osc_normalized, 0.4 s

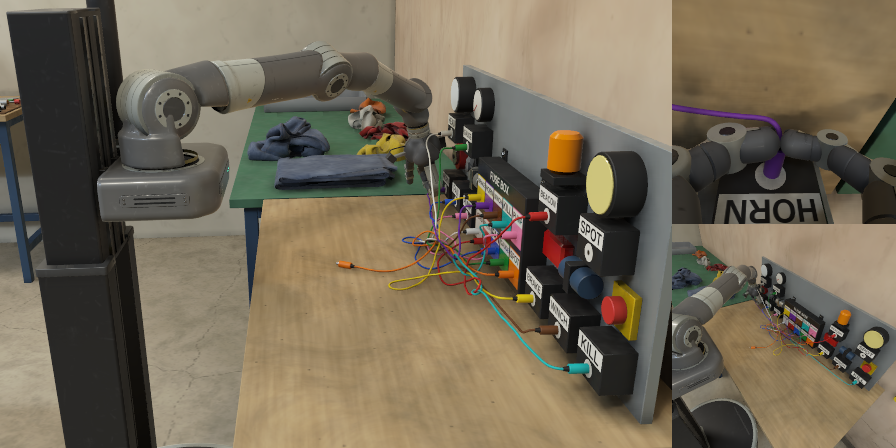R 676 564 41, 24 13 -96, -12 99 11, 0, tips 0 -16 157, 30 112 167, 0 7 159, -30 117 164. Base. Camera 290 -1255 573, 6 95 -32, 100 -7 -1

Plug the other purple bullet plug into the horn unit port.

[-0.125, 0.003, 0.002, 0.000, 0.000, 0.000, 1.00, 0.000, 0.000, 0.000, 0.000, 0.008, -0.003, 0.000, 0.000, 0.000, 0.000, 0.000, 0.000, 0.006, 0.000, -0.005]
